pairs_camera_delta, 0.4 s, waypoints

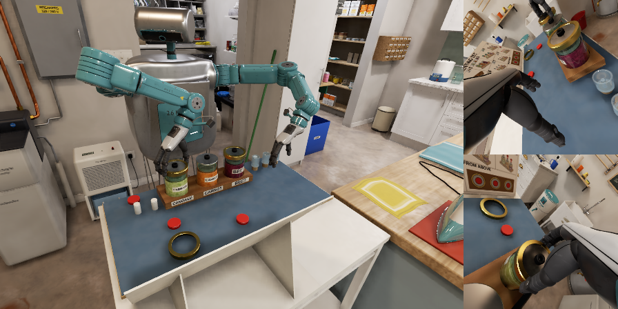R -192 39 808, -4 87 48, -61 36 -70, 85, tips 15 -3 125, 21 97 126, 4 97 125. L 192 14 928, -5 87 49, 69 -32 65, 96, tips 15 13 123, 21 -106 124, 4 -107 125. Base. Camera 1480, 4 -87 -49

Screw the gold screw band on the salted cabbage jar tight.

R: position x=+0 y=+0 z=+0 rotation rx=+0.5 ry=-11.7 rz=-6.6 grip=+11 thumb thumb_x=+0 thumb_y=-7 thumb_z=-1 index index_x=+0 index_y=+7 index_z=-1 middle middle_x=+0 middle_y=+9 middle_z=+0 | L: position x=+0 y=+0 z=+0 thumb thumb_x=+0 thumb_y=+0 thumb_z=+0 index index_x=+0 index_y=+0 index_z=+0 middle middle_x=+1 middle_y=-1 middle_z=+0
